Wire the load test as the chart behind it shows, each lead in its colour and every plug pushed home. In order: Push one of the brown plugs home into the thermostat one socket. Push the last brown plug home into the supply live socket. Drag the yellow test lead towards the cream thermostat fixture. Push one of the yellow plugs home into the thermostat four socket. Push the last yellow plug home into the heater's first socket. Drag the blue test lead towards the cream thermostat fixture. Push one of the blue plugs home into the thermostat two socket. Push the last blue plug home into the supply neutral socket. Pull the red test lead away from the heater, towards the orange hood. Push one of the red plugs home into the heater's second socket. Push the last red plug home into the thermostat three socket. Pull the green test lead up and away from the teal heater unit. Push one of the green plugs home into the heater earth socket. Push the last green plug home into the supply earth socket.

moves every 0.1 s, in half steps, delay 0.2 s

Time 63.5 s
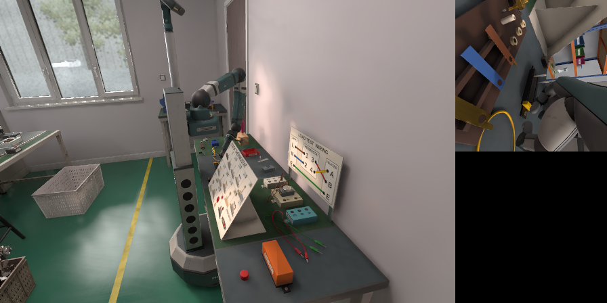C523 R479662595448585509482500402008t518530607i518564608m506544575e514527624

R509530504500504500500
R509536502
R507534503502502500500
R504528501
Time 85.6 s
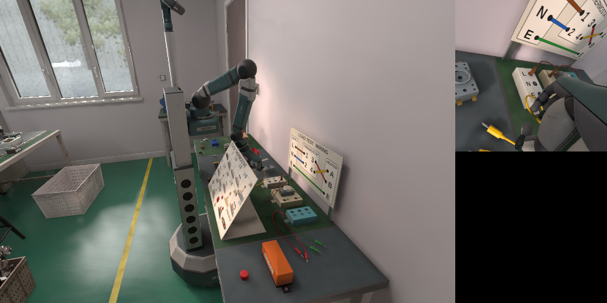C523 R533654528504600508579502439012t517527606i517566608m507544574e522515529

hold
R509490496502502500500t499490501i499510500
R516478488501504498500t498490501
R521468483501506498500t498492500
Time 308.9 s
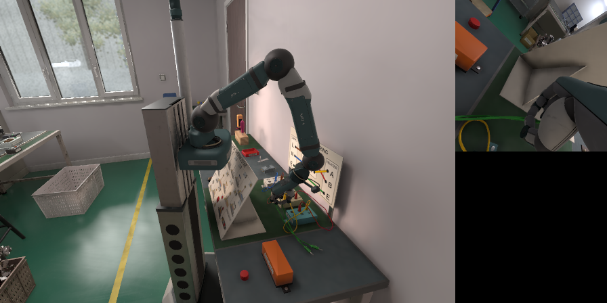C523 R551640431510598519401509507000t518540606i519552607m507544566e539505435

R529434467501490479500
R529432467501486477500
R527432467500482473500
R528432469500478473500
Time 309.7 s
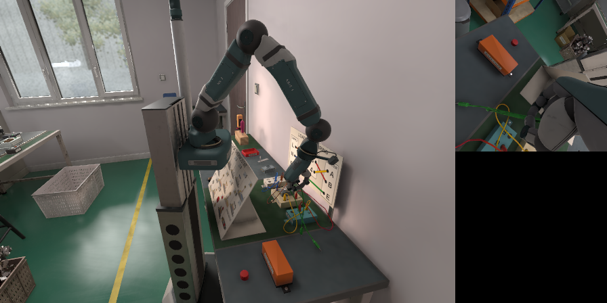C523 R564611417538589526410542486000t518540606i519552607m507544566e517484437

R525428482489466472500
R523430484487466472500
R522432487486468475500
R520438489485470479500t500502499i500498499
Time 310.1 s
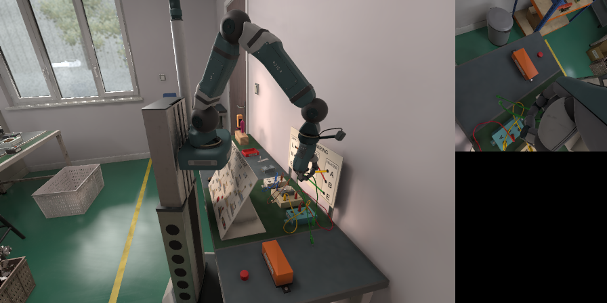C523 R570595412549581531428558463000t518540606i519552607m507544566e505477442

R515448492488474482500t500503499m500500499
R511456495489478486500t501504498i501497498m500500498
R512462497489482488500i501496498
R510468500491484490500t501505498m500500498
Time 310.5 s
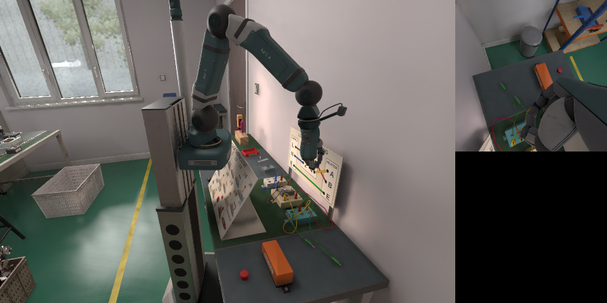C523 R574582410554576535448563442000t517541606i519552607m507544566e495473447

R508476500492488492500t501505497i501495497
R506482499494492493500t500501500i500499500m500501498
R502490500m500500501
Rt500500499i499500500m500500503
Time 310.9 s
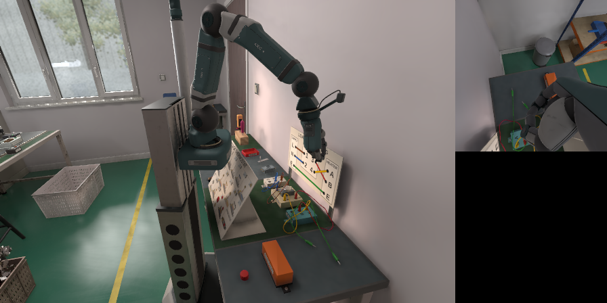C523 R576574409556575536461562432000t518541606i520552607m507544564e490471450

R500500500500500500500t500501499m500499504
Ri500499499
R500504500500500502500m500500502
R499520502506504507500t500497500i500503500m500500502
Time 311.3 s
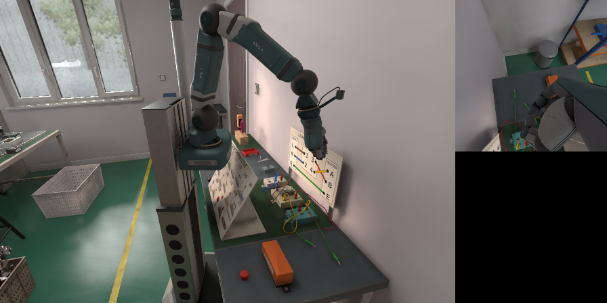C523 R576573409556574536463562431000t518540606i519552607m507544566e489471450

R497542503509508514500t500490502i499511501m500498504
R495572505516512525500t500488500i498516501m500499505
R491600506522518534500t500488501i498514500m500499504
R490622509524522542500t500491501m499501504
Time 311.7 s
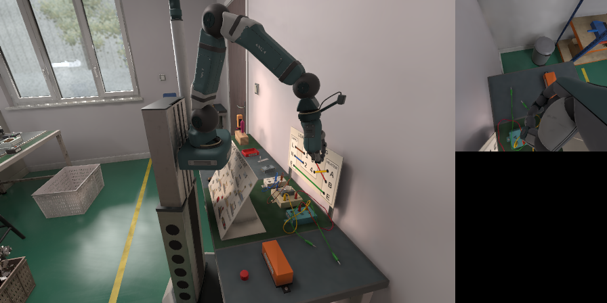C523 R576578410553576537458562434000t517537606i519556607m507544568e493472448

R488632509523524548500t499495500
R488636509522526552500
R488638509520526553500
R490636511516522552500
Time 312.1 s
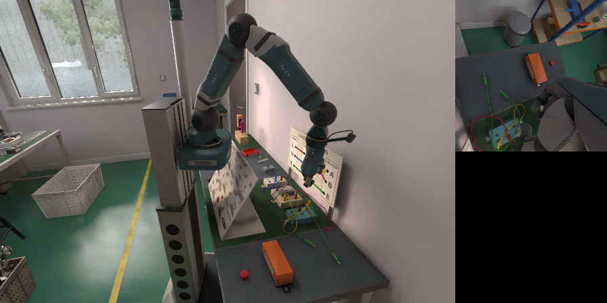C523 R573602412536582544431555453016t517525607i517569607m506543574e515483437

R492630510513518548500
R498620509510514543500
R503610505509512537500
R505600503505508532500
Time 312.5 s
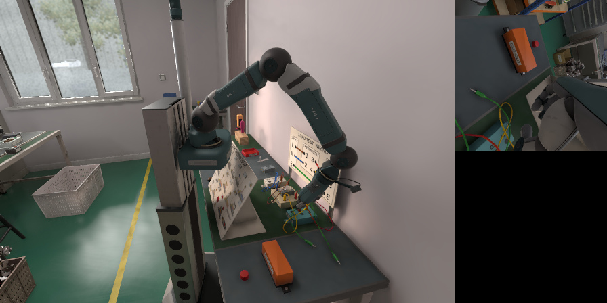C523 R570631414511585551408529473017t517524606i517570607m506544574e538509425

R507590503504506526500
R506570501502504518500
R504550501501502512500
R502524500501502506500
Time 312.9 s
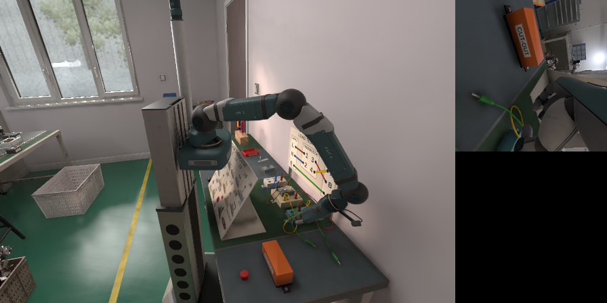C523 R570653415493583556402506480017t517524606i517570607m506544574e549539421

hold
R501500498
hold
R500500500
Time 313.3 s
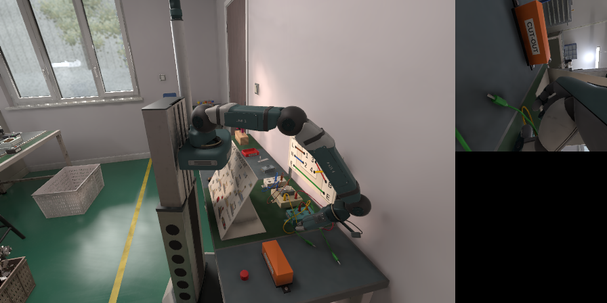C523 R571660415489582557402500481017t517524606i517570607m506544574e550549421

R500502500
R502510489
R503520479502504500500
R504528474
R502532475502504501500
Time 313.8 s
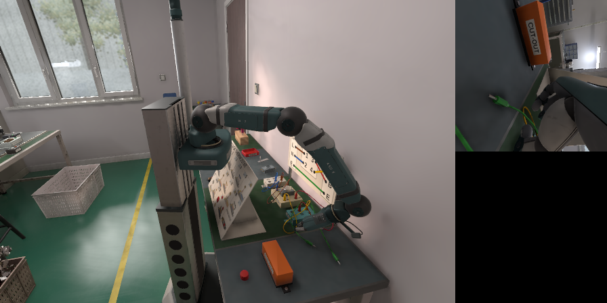C523 R571661414490582557402500482017t517524606i517570607m506544574e550550420

R502530483
R502526491500502500500
R501522496
R500520498
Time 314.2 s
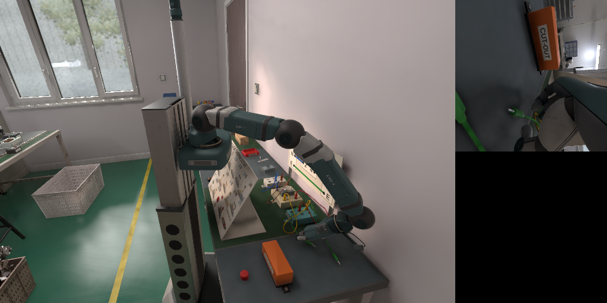C523 R572667410491581558401500485017t517524606i517570607m506544574e548560418

hold
R500504500
hold
hold
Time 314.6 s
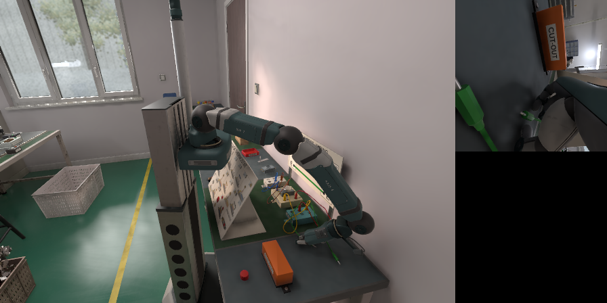C523 R572671409491581558401500485017t516524606i517570607m506544574e548565418

R501502498t501505500i500496500
R503504497
hold
R501504498i501495500
hold
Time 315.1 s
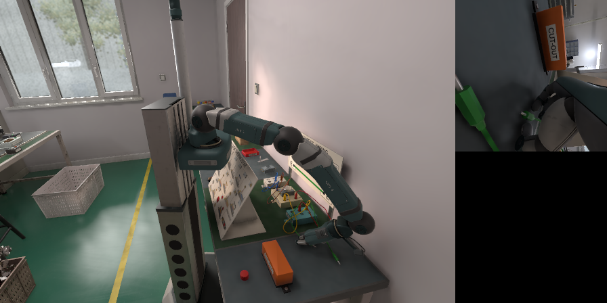C523 R572671409491581558401500485013t517528606i517569607m506544574e548565418

Rt500497500
Rt500496500i501495500
R502504500
hold
Rt500502500i500499500
Rt500504499i500497499m500500497
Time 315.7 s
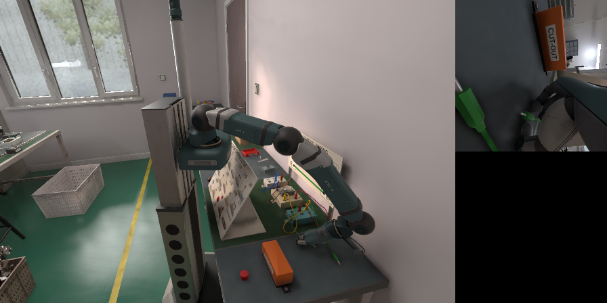C523 R572671409491581558401500485014t517526606i517566608m506543574e548566418

Rt501505499i501496499
Rm500500497
Rt500503500m500500497
Rt500502500i500497499m501500497
Ri500497500m501500497
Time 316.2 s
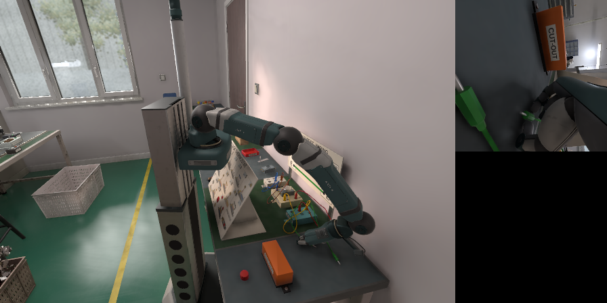C523 R572671409491581558401500485009t518530605i518564607m506544571e548566418

Rt500502500i500497500m500500497
Ri500497500m500500497
Rt501502500i501496500m500500497
Rm500500497
